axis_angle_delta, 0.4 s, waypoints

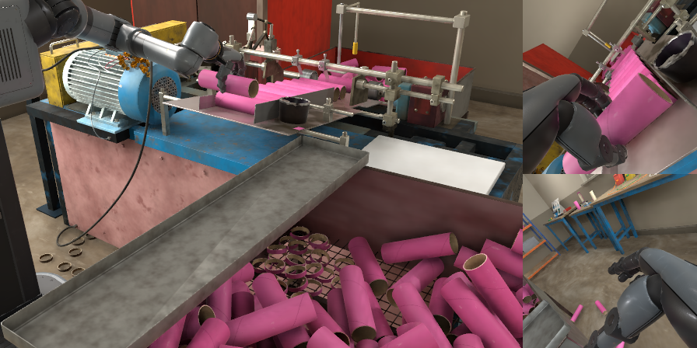R 369 -331 372, 76 47 -45, 49 -87 -8, 96, tips 17 -13 122, 29 106 123, 6 107 125, -18 107 121. L 245 616 373, -28 25 -93, 7 -96 -28, 46, tips 16 -16 123, 26 -78 125, 6 -79 124, -15 -78 121. Base. Camera 1272 -493 847, -57 69 -45, 77 63 -1

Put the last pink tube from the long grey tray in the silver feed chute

left position: -0.2 -0.1 -2.4; rotation: 0.51 -0.47 0.72 0.7; gripper: 3.1; thumb: 0.2 -1.6 -0.2; index: -0.1 0.7 -0.1; middle: 0.0 0.5 -0.1; ring: 0.0 0.2 0.0
base: 0.0 0.0 0.0
